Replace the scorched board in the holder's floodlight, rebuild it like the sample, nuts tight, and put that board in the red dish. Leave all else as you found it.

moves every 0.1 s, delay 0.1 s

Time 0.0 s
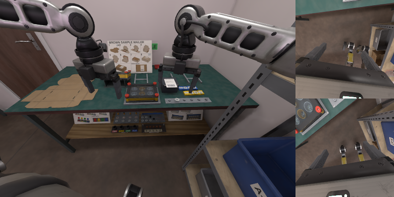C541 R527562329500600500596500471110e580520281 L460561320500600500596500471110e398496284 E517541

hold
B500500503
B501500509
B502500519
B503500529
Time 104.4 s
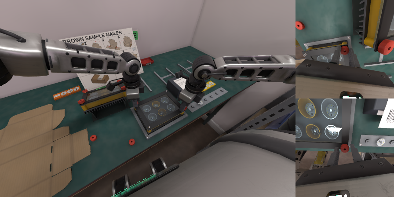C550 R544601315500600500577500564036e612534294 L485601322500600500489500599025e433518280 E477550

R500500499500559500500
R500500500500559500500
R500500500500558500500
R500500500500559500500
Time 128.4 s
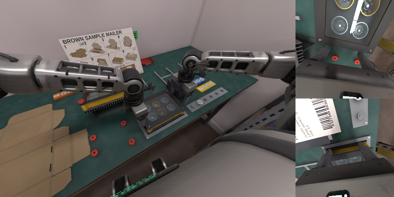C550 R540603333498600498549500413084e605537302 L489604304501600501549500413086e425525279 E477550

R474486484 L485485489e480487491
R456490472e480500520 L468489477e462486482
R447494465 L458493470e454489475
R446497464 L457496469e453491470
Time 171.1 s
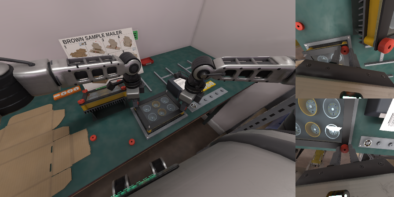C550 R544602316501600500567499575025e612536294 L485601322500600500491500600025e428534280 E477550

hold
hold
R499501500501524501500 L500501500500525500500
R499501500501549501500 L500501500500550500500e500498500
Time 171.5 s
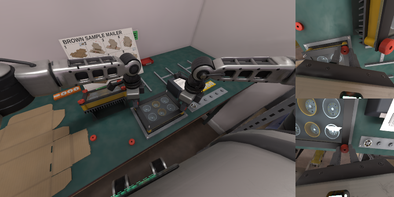C550 R544602316501600500569499572024e611536294 L485602322500600500495500600025e428534280 E477550

R499501500500560501500 L500501500500559500500
R499501500500561500500 L500501500500560500500
R499501500500561500500 L500501500500560500500e500500500
R499501500500561501500 L500501500500560500500
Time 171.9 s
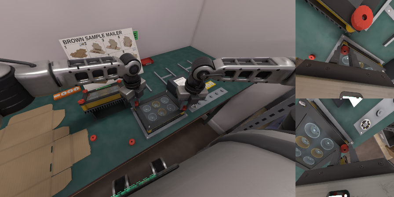C550 R544602316501600500600499494024e612536294 L485602322500600500573500568025e428535280 E477550

R499501500500561500500 L500501500500561500500
R499501500500561500500 L500501500500561500500e500500500
R499501500501561500500 L500501500500560500500
R500501500501561500500 L500501500500560500500
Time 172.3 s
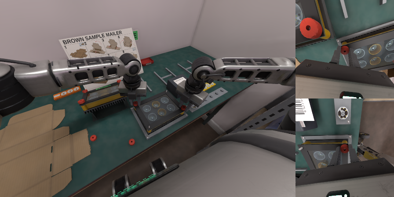C550 R544602316500600499557499418024e612536294 L485602322500600500599500486025e428534280 E477550

R500501500500561500500 L500501500500561500500e500500500
R500501500500561500500 L500501500500561500500
R499501500501561500500 L500501500500560500500
R499501500500561500500 L500501500500560500500e500500500
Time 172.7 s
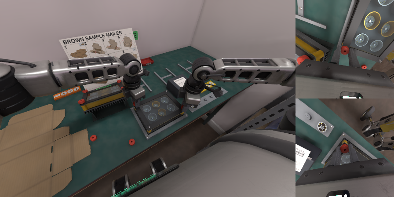C550 R544602316500600500483500401024e612537293 L485602322500600500560500420025e428535280 E477550

R500501500500561500500 L500501500500561500500
R500501500500561500500 L500501500500561500500
R500501500500561500500e500498501 L500501500500560500500e501499500
R499501500500561500500 L500501500500560500500
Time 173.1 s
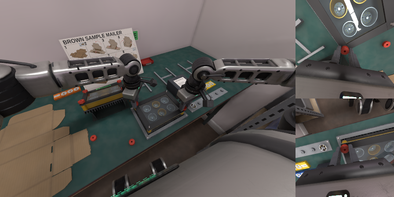C550 R544602316500600500412500452024e612537293 L485602322500600500475500403025e428535280 E477550

R499501500500561500500 L500501500500560500500
R499501500500561500500 L500501500500560500500e500499500
R499501500500561500500 L500501500500561500500
R499501500500561500500 L500501500500561500500
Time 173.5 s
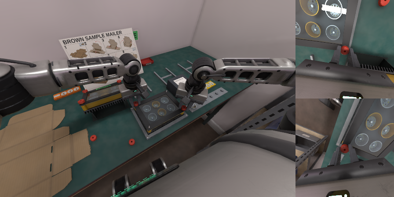C550 R544602316500600500413500549024e612536293 L485602322500600500405500469025e428534280 E477550

R499501500500561500500 L500501500500560500500
R499501500500557500500 L500501500500556500500e500498500
R499501500500536500500 L500501500500536500500
hold
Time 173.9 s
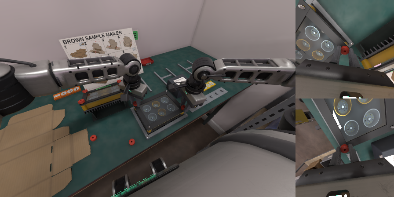C550 R544602316500600500477500597024e612537293 L485602322500600500413500550025e428534280 E477550

R499501500500502500500 L500501500500502500500
hold
R500500500
hold
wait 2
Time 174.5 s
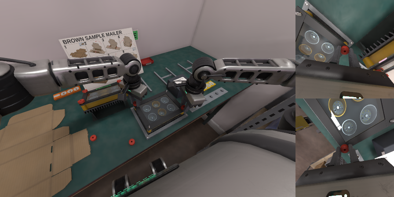C550 R544602316500600500482500598024e612537293 L485602322500600500416500554025e428534280 E477550

R499501500500475500512 L500501500500474500512
R499501500500450500500 L500501500500449500500
R499501500500440500500 L500500501501440500500e500500500
R500501500500439500500 L499499501501440500500
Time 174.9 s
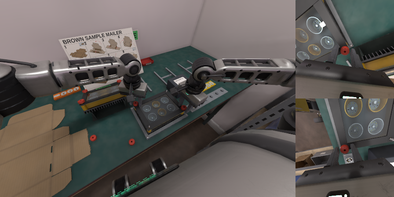C550 R544602316500600500449500586036e612537293 L485602322500600500402500521037e428535280 E477550

R500500500500439500500 L500500500500439500500e500498500
R500500500500440500500 L500500500500439500500
R500500500500440500500 L500500500500440500500
R500500500500439500500 L500500500500440500500e499499499
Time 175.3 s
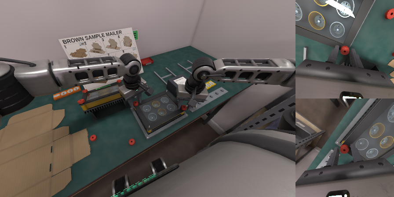C550 R544602316500600500401500514036e612537293 L485602322500600500423500436037e428534280 E477550

R500500500500439500500 L500500500500439500500
R500500500500439500500 L500500500500439500500e500498500
R500500500500440500500 L500500500500439500500
R500500500500440500500 L500500500500440500500
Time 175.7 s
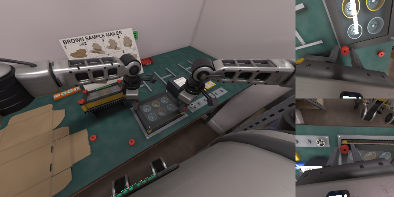C550 R544602316500600500436500423036e612537293 L485602322500600500513500401037e428534280 E477550

R500500500500439501500 L501500500500440499500e500499500
R500500500500439501500 L500500500500439500500
R500500500500440500500 L500500500500439500500
R500500500500440500500 L500500500500440500500e500500500
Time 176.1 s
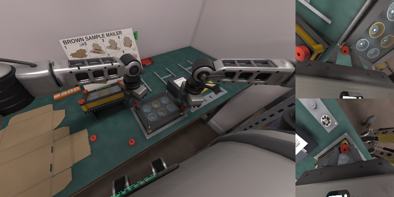C550 R544603316500600500520500402036e612537293 L485602322500600500586500448037e428534280 E477550

R500500500500439500500 L499500500500440500500
R500500500500439500500 L500500500500439500500e500498500
R500500500500439500500 L500500500500439499500
R500500500500440500500 L500500500500440499500
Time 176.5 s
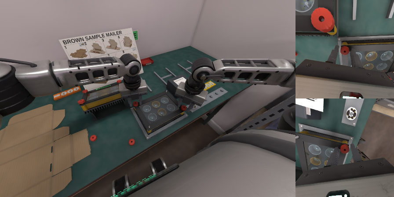C550 R544603315500600500589500455036e612537293 L485602322500600500594500535037e428534280 E477550

R500500500500440500500 L500500500500440500500e500499500
R500500500500439500500 L500500500500439500500
R500500500500439500500 L501500500500439500500
R500500500500444500500e500497501 L500500500500443500500e500499500
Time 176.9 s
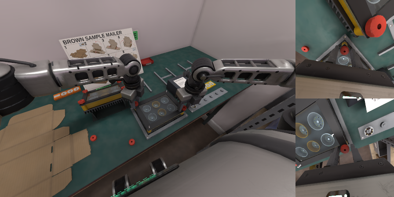C550 R544603315500600500591500542036e612537293 L485602322500600500531500595037e428534280 E477550

R500500500500465500500 L500500500500464500500
R500500500500487500483 L500500500500487500483
hold
hold
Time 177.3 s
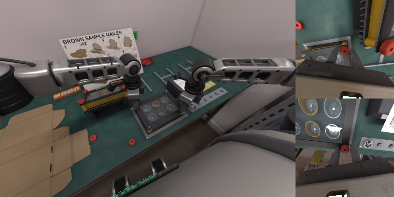C550 R544602316500600500565500576025e612537293 L485602322500600500488500599037e428534280 E477550

R500500500
hold
hold
R500500500500504500500 L500500500500504500500
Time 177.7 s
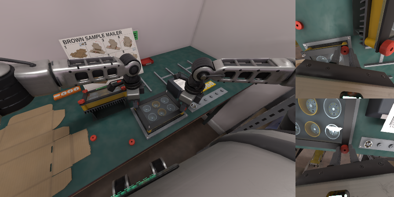C550 R544602316500600500565500576024e612537293 L485602322500600500489500599025e428534280 E477550

R500500500500525500500 L500500500500525500500
R500500500500547500500 L500500500500548500500
R500500500500558500500 L500500500500558500500e500499500
R500500500500560500500 L500500500500560500500
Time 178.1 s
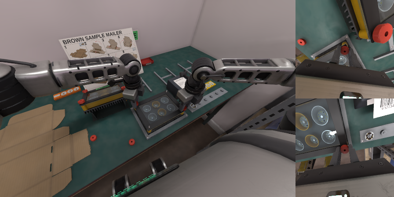C550 R544602316500600500592500539024e612537293 L485602322500600500535500594025e428535280 E477550

R499500500500560500500 L500500500500560500500
R499500500500560500500 L500500500500560500500e500499500
R499500500500561500500 L500500500500561500500
R499500500500561500500e500498501 L500500500500561500500
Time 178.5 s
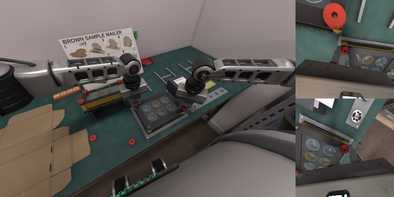C550 R544602316500600500593500463024e612537293 L485602322500600500591500542025e428534280 E477550

R499500500500560500500 L500500500500560500500
R499500500500560500500 L500500500500560500500e502499501
R499500500500560500500 L500500500500561500500
R499500500500561500500 L500500500500561500500
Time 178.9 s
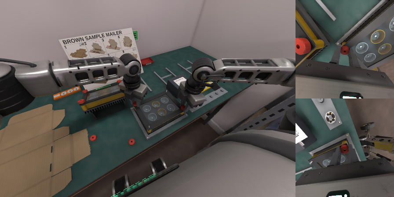C550 R544603316500600500518500402024e612537293 L485602322500600500584500446025e428535280 E477550

R499500500500561500500 L500500500500560500500e500499500
R499500500500560500500 L500500500500560500500
R499500500500560500500 L500500500500561500500
R499500501500560500500 L500500500500561500500e500499500
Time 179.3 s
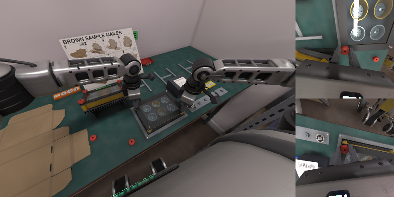C550 R544602315500600500434500425024e612537293 L485602322500600500510500401025e428534280 E477550

R499500501500560500500 L500500500500560500500
R499500501500561500500 L500500500500560500500
R499500501500561500500 L500500500500560500500e500499500
R499500501501561500500 L500500500500561500500
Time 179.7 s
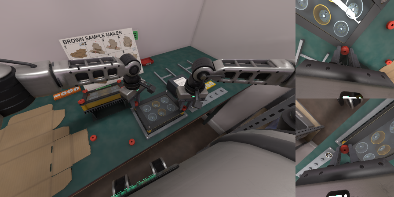C550 R544602315500600500400500505024e612538293 L485602322500600500429500430025e428535280 E477550

R499500501501560500500 L500500500500561500500
R500500501500560500500 L500500500500560500500e500499500
R500500501500560500500 L500500500500560500500
R500500501501557500500 L500500500500556500500
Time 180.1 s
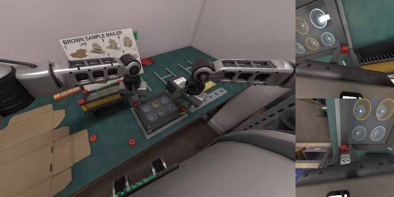C550 R544603315500600500441500581025e612538293 L485603322500600500401500512025e428535280 E477550

R500500501500536500500 L500500500500536500500
R500500500500513500500
L500500500500502500500
hold
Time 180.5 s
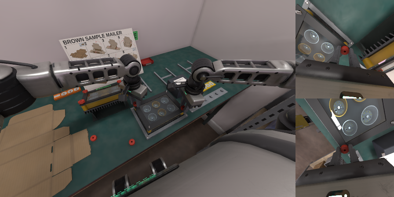C550 R544603315500600500480500598024e612538293 L485603322500600500415500552025e428535280 E477550

R500500500500496500511 L500500500500496500511
R500500500500475500500 L500500500500475500500e500497500
R500500500500452500500 L500500500500453500500
R500500500500442500500 L500500500500442500500
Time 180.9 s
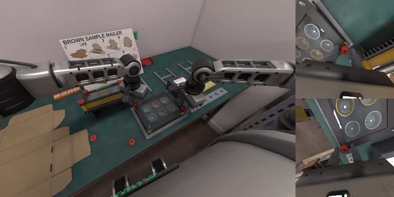C550 R544603316500600500457500590035e612538293 L485603322500600500404500530036e428535280 E477550

R500500500500440500500 L500500500500439500500e500499500
R500500500500439500500 L500500500500439500500
R500500500500439500500 L500500500500440500500
R500500500500439500500e500496501 L500500500500440500500e500499501
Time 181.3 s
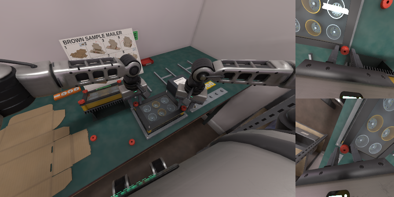C550 R544603316500600500403500523035e612538293 L485603322500600500417500444036e428535280 E477550

R500500500500440500500 L500500500500439500500
R500500501500440500500 L500500500500439500500
R500500499500439500500 L500500500500439500500e500499500
R500500500500439500500 L500500500500440500500
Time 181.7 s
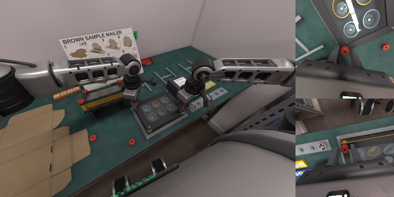C550 R544602316500600500422500438035e612537293 L485602322500600500492500400036e428535280 E477550

R500500500500440500500 L500499500500440500500
R500500500500440500500 L500500500500439500500e499499499
R500500500500439500500 L500500500500439500500
R500500500500439500500 L500500500500440500500
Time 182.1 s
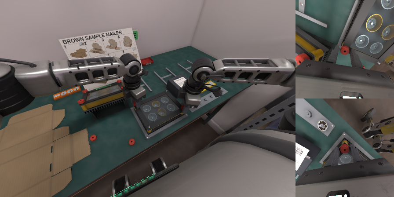C550 R544602316500600500488500401035e612537293 L485602322500600500565500424036e428534280 E477550

R500500500499440500500 L500501500500440499500e499499500
R500500500499440500500 L500500500500439499500
R500500500500439500500 L500500500500439500500
R500500500500439500500 L500500500499439500500e502499501
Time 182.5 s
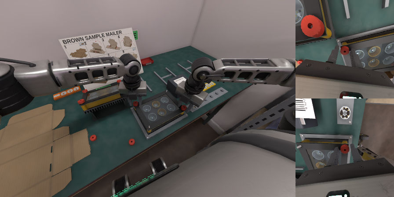C550 R544602316500600499578500437035e612537293 L485602322500600500599500515036e428534280 E477550

R500500500500439500500 L500500500500440500500
R500500500500440500500e500496501 L500499500500440500500
R500500500500440500500 L500500500500439500500
R500500500500439500500 L500500500500439500500
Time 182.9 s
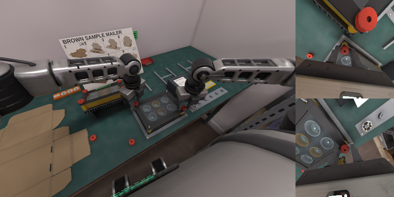C550 R544602316500600500598500522035e612537294 L485602322500600500550500587036e428534280 E477550

R500500500500443500500 L500500500500444500500e498499499
R500500500500465500500 L500500500500465500500
R500500500500487500484 L500500500500487500483
hold
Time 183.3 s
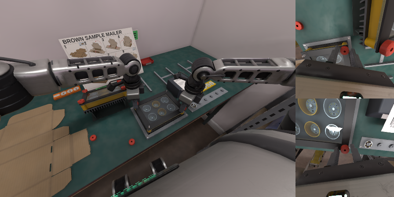C550 R544602316500600500564500577035e612536294 L485602322500600500487500599036e428534280 E477550

hold
hold
R500500500500504500500 L500500500501504500500
R500500500500525500500 L500500500500525500500
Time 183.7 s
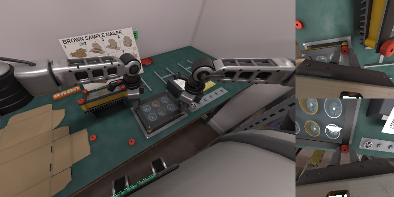C550 R544602316500600500564500577025e612536293 L485602322500600500488500599025e428534280 E477550

R500500500500548500500 L500500500500547500500
R500500500500558500500 L500500500500558500500e500499500
R500500500500560500500 L500500500500560500500
R500500500500561500500 L500500500500560500500
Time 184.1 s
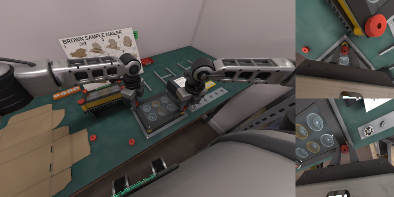C550 R544602316500600500598500519025e612537293 L485602322500600500553500585025e428534280 E477550

R499500500500561500500 L500500500500560500500e500499500
R499500500500560500500e501496501 L500500500500561500500
R499500500500560500500 L500500500500561500500
R499500500500560500500 L500500500500561500500
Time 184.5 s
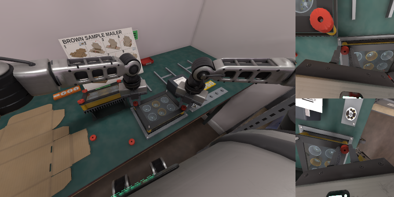C550 R544602316500600500583500444025e612536293 L485602322500600500597500523025e428534280 E477550

R499500500500560500500 L500500500500560500500
R499500500500561500500 L500500500500560500500e500499500
R499500500500561500500 L500500500500561500500
R499500500500560500500 L500500500500561500500
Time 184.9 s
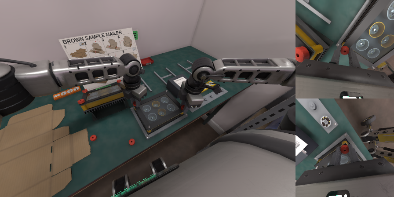C550 R544602316500600500497500400025e612536293 L485602322500600500571500430025e428534280 E477550

R499500500500560500500 L500500500500560500500e502499501
R499500501500560500500 L500500500500560500500
R499500501501561500500 L500500500500560500500
R499500501501561500500 L500500500500560500500e500500500
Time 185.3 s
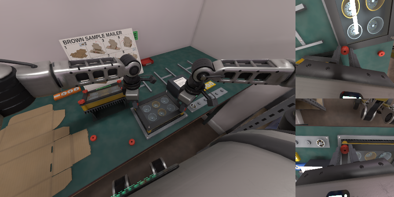C550 R544603315500600500420500440025e612537293 L485603322500600500490500401025e428535280 E477550

R499500501501560500500 L500500500500561500500
R499500501500560500500 L500500500500561500500
R499500501500560500500 L500500500500560500500e500498500
R500500501501561500500 L500500500500560500500
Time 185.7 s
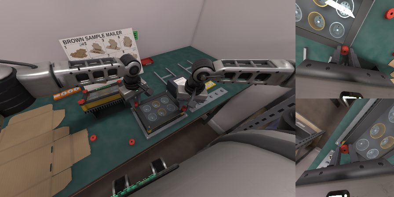C550 R544603315500600500403500525025e612537293 L485603322500600500416500446025e428535280 E477550

R500500501501561500500 L500500500500561500500
R500500501500560500500 L500500500500561500500e500500500
R500500501500556500500 L500500500500556500500
R500500501500536500500 L500500500500535500500
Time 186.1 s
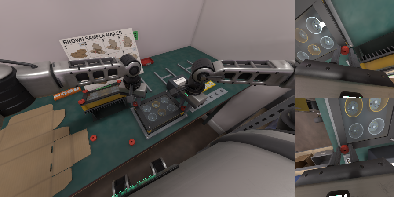C550 R544603315500600500449500586025e612538293 L485603322500600500402500521025e428535280 E477550

L500500500500513500500
R500500501500502500500
hold
R500500501500496500511 L500500500500496500511
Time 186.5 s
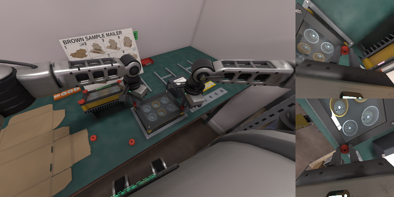C550 R544603316500600500479500598025e612538293 L485603322500600500414500551025e428535280 E477550

R500500501500475500500 L500500500500475500500e500498500
R500500500500452500500 L500500500500453500500
R500500499500441500500 L500500500500442500500
R500500499500439500500 L500500500500440500500e500499500
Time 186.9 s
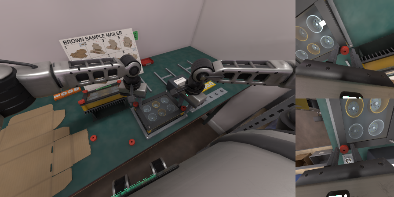C550 R544603316500600500437500577036e612538293 L485603322500600500400500507036e428535280 E477550

R500500500500439500500 L500500500500439500500
R500500500500440500500 L500500500500439500500
R500500500500440500500 L500500500500440500500e500499500
R500500500500439500500 L500500500500440500500
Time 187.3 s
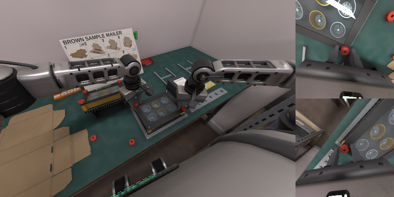C550 R544603316500600500400500499036e612538293 L485603322500600500433500426036e428536280 E477550

R500500500500439500500 L500500500500439500500
R500500500500440500500 L500500500500439500500e500499500
R500500500500440500500e500495502 L500500500500440500500
R500500500500439500500 L500500500500440500500
